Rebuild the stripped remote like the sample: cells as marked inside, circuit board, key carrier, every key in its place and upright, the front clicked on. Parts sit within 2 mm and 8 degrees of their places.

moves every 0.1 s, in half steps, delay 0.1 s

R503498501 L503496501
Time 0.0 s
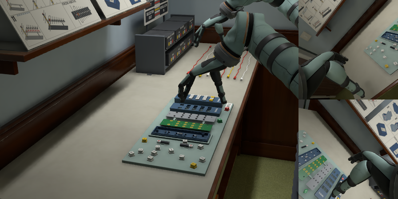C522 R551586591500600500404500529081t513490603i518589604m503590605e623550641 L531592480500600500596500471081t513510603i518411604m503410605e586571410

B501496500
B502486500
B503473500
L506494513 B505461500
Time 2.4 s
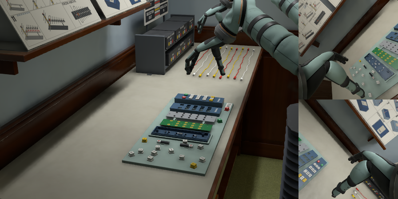C522 R560586646500600500404500529081t513490603i518589604m503590605e632550696 L540592535500600500596500471081t513510603i518411604m503411605e594571465

Li496500500m501545478
Li496500500m502544461
Li498500500m500527464
Li498500500
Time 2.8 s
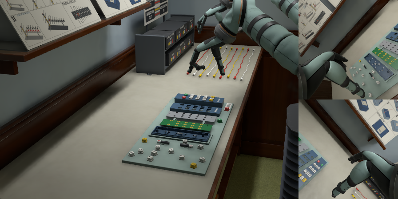C522 R560586646500600500404500529081t513490603i518589604m503590605e632550695 L540592535500600500596500471063t513510603i514412604m504459577e594571465

Lm501502494
Lm501501497
L503500501502498499500t500497501i500503501
L500510500508488498500t500492501i500509501
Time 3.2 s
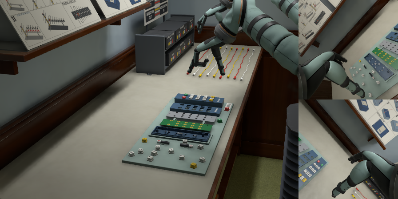C522 R560586646500600500404500529081t513490603i518589604m503590605e632550695 L540592535500600500596500471061t513511603i513412604m505463564e594571465

L497522499513478498500t500489501i500511501
L496534500511466499500t500488500i500512500
L492546502504454500500t500489500i500512500
L488556503500444500500t500488500i500512500
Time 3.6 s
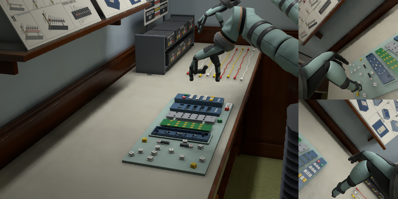C522 R560585646500600500404500529081t513490603i518589604m503590605e632550696 L538598535501600507600500492042t513498604i513425605m506463563e595571464

L488562503498440501500t500486500i500512500
L488564503498436501500t500488500i500512500
L487566502498434501500t500490500i500511500
L488566503498434501500t500492500i500505500
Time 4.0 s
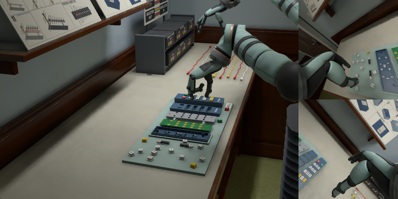C522 R560586646500600500404500529081t513490603i518589604m503590605e632550695 L535613535498600507593499538020t513484605i513439605m506464563e585578470

L488562503498440501500t500498500
L492544502498456501500t501489497i502514496m500500498
L495528504498472501500t500498500i500502500m499500500e477476531
L499520507500480500500t500492498i501508498m500500499e485432534
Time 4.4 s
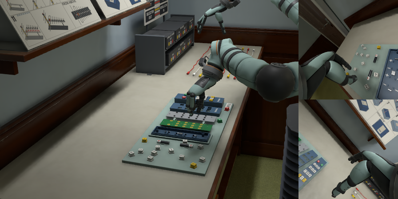C522 R560586646500600500404500529081t513490603i518589604m503590605e632550695 L532625536495600505571500570007t513476604i514449604m506464562e575581478

Re498502501 L500518504500480500500t502480493i503517493m500500498e494398543
L502520504499480498500t500499500i500501500m500500501e496386560
L500522500499478498500t499506502i497491502m500500501e499382580
L496524497500472500500i496488503e502376619
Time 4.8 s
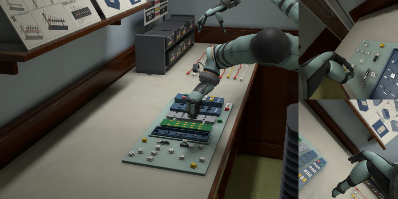C522 R560585646500600500404500529081t513490603i518589604m503590605e632550696 L532632538495600504558499581000t513470603i515453604m505464562e573555493

L492524493500466500500i497493502e503398634
L488514493498470501500e498448601
L494506496e494488547
Le495500513
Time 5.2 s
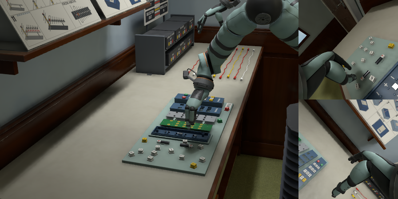C522 R560586647500600500404500529081t513490603i518589604m503590605e632550695 L529636537494600503542500591009t513475604i513445606m505464562e574541512

hold
hold
L502498499
hold
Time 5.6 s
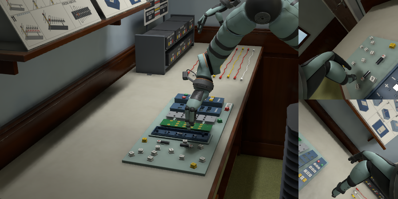C522 R560586646500600500404500529081t513490603i518589604m503590605e632549695 L529636536494600503542500591009t513476604i513445606m505464562e574541513

hold
hold
L504494500
hold
hold
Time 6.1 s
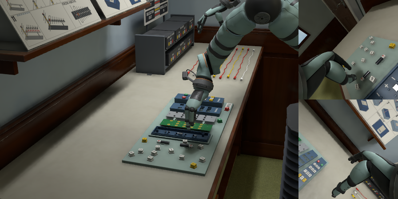C522 R560586646500600500404500529081t513490603i518589604m503590605e632549696 L529636537494600503542500591009t513476604i513445606m505464562e574541513

hold
hold
L503498505501504497500
L501498515498512492500
L499500530498522486500e486518507
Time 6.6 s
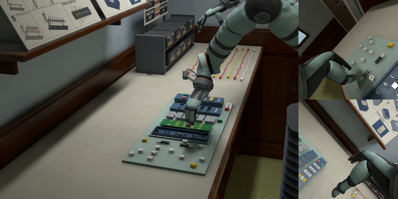C522 R560586646500600500404500529081t513490603i518589604m503590605e632549696 L529636538497600502545499589009t513476604i513445606m505464562e573541514

L497502544498532481500e480528505
L497502555497542475500e478532509
L498500565497550470500e475538508
L501498571497558466500e472544507
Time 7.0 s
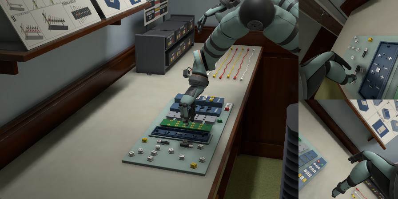C522 R560586646500600500404500529081t513490603i518589604m503590605e632550696 L529637550516599497569491571009t513476604i513445606m505464562e569547515

L503494574500566462500e471550505
L503490574502574459500e470558503
L504484569504580458500e470566499
Re498502501 L502478559509584458500e474568497
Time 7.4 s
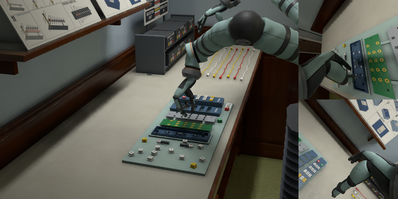C522 R560586646500600500404500529081t513490603i518589604m503590605e632550696 L530635564537591483589470533009t513476604i513445606m505464562e564555516

L498474546514586460500e476572496
L491472533519588462500e480576492
L485472516525590464500e484578490
L480472494530588470500e488576488
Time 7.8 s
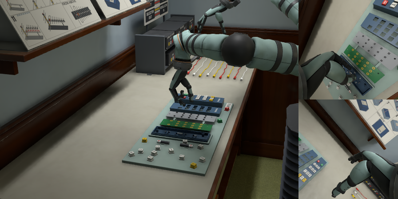C522 R560585646500600500404500529081t513490603i518589604m503590605e632550696 L529630573546581463577443470009t513476604i513445606m505464562e560570515

L473480477534586475500e494578483
L467486463538582482500e498574483
L465496450541576489500e502572481
L467504440544570494500e506564480
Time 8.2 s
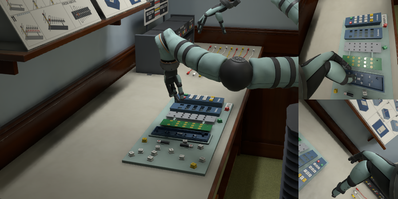C522 R560586646500600500404500529081t513490603i518589604m503590605e632550696 L522626567534585459530449420009t513476604i513445606m505464562e558586511

L469512435544564499500e509560482
L472516433542554504500e510556484
L478520435537546509500e511548486
L483522442534538510500e510540489
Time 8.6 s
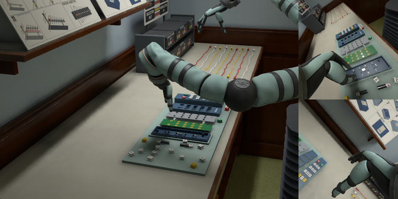C522 R560586646500600500404500529081t513490603i518589604m503590605e632550696 L513631552517597480485483403009t513476604i513445606m505464562e561601504

L487520451529530510500e509532491
L492518461522522509500e508524494
L496512473515514508500e505516497
L499506485509508505500e503510501
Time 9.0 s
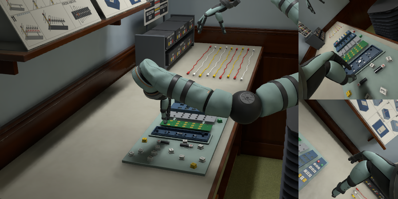C522 R560586646500600500404500529081t513490603i518589604m503590605e632550696 L510635544508600495469498405009t513476604i513445606m505464562e563606501

Le499504507
hold
hold
L504496498
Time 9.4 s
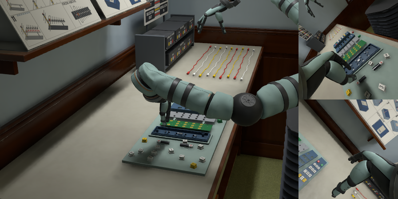C522 R560586646500600500404500529081t513490603i518589604m503590605e632550695 L510636543507600498467500406009t513476604i513445606m505464562e564608501

L504498498
L504522500501500502500
L504552500
L503564501
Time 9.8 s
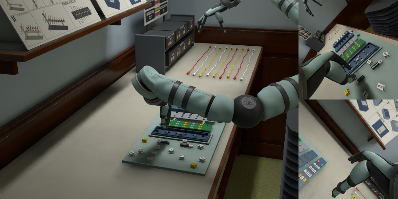C522 R560586646500600500404500529081t513490603i518589604m503590605e632550695 L510640543506600498467500406009t513476604i513445606m505464562e564609500

L503562501
L503544501
L504520500
L504506500
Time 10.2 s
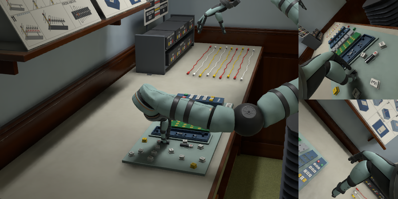C522 R560586646500600500404500529081t513490603i518589604m503590605e632550696 L510652543507600498467501406009t513476604i513445606m505464562e566616502

hold
hold
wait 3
L503494501
hold
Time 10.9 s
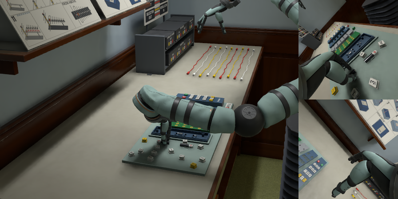C522 R560586646500600500404500529081t513490603i518589604m503590605e632550695 L510652543507600498467500406009t513476604i513445606m505464562e566617502

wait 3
L503498501
L503500501
L504502500
L504502498
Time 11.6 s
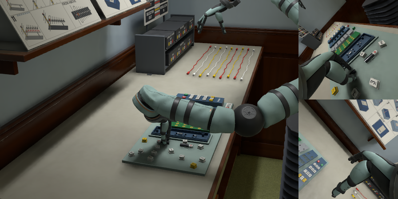C522 R560586646500600500404500529081t513490603i518589604m503590605e632550695 L510653543507600498467500406009t513476604i513445606m505464562e566617502

L502500499
L503500501
L503502501
L503502501
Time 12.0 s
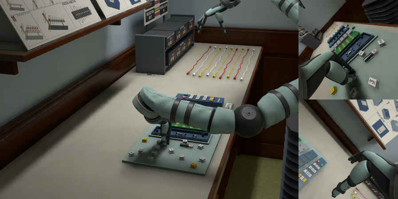C522 R560586646500600500404500529081t513490603i518589604m503590605e632550696 L510654543507600498467501406009t513476604i513446606m505464562e566617502

L502504499
L502506499i500499500
L502498499
hold
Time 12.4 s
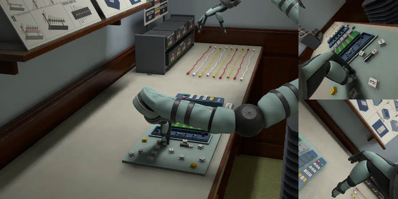C522 R560585646500600500404500529081t513490603i518589604m503590605e632550695 L510654543506600499467501406009t513476604i513446605m505464562e566617503

hold
Li500499500
hold
hold
Lt500496500i500504500
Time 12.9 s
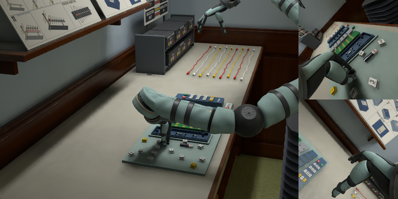C522 R560586646500600500404500529081t513490603i518589604m503590605e632550696 L510654543507600498467501406009t513476604i513446605m505463562e566617503

hold
Lt500495500i500505500
Lt500496500i501506500
Lt500496500i501507500
Lt500496500i501508499
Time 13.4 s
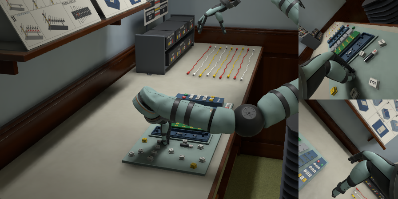C522 R560586646500600500404500529081t513490603i518589604m503590605e632550695 L510654544507600498467501406003t513471604i513448606m505463562e566617503

Lt500499500i501510499
Lt500497499i501508498
L504500498498500501500m500500498
Li501505498m500500497
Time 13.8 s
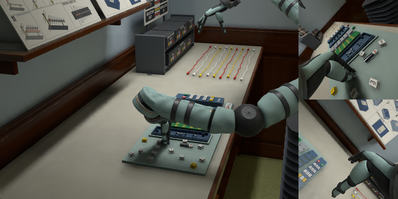C522 R560586646500600500404500529081t513490603i518589604m503590605e632550696 L510653544507600498467501406000t513470605i513451607m505463562e566617503

L504498498
L504496498m500500498
L502486499
L503468501
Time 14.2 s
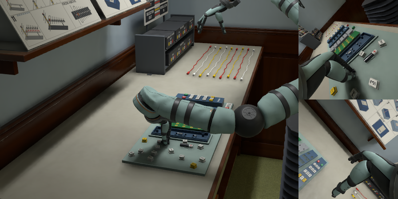C522 R560586646500600500404500529081t513490603i518589604m503590605e632550696 L510653543506600498467500406000t513470605i513452606m505463559e566617502

L520458508
L552464524
L576476537
L586488541
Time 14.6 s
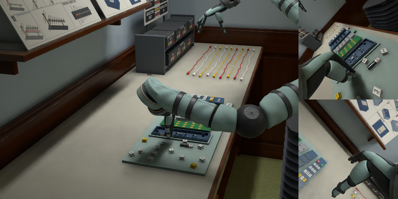C522 R560586646500600500404500529081t513490603i518589604m503590605e632550695 L515647546506600497467499406000t513471605i513452606m505463559e568616498

L578496538
L559498529
L536498518
L517498507
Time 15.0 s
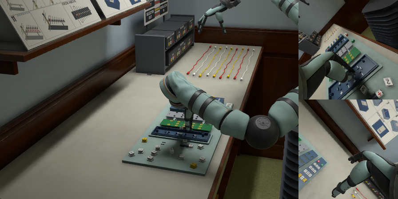C522 R560585646500600500404500529081t513490603i518589604m503590605e632550695 L531646553505600497467499406000t513471605i513452606m505463559e573621491

hold
hold
hold
L503496501
L501504502
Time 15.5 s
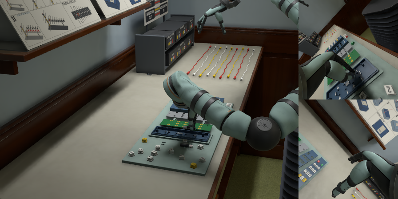C522 R560586646500600500404500529081t513490603i518589604m503590605e632550695 L533646554506600498467500406000t513471605i513452606m505463559e574621490

L498518501
L496526502
L498524501
L503514501
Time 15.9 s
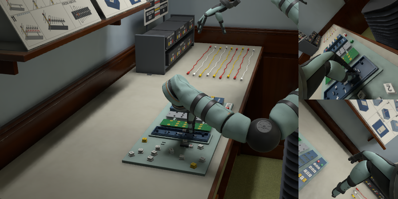C522 R560586646500600500404500529081t513490603i518589604m503590605e632550696 L532650555506600498467500406000t513471605i513452606m505463559e574623491

L504504500500500500500
L506500499
L508498498
L508498498
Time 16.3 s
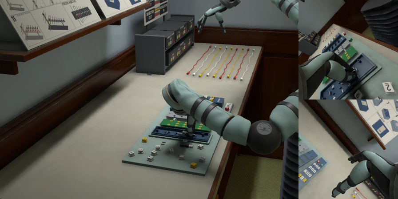C522 R560586646500600500404500529081t513490603i518589604m503590605e632550696 L532652555507600498467500406000t513471605i513452606m505463559e575625491

hold
hold
Lt501496499i500503499m500500499
L502500499t500499500i500501500
Lt500501500i500499500m500500501
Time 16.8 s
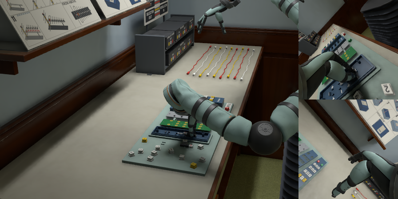C522 R560586646500600500404500529081t513490603i518589604m503590605e632550696 L533652554506600498467500406000t512471605i513452606m505463559e575625491

Lt500502500i500499500m500500501
Lt500502500i500498500
L502498499t500503500i500497500
L502492499t500506500i499493500
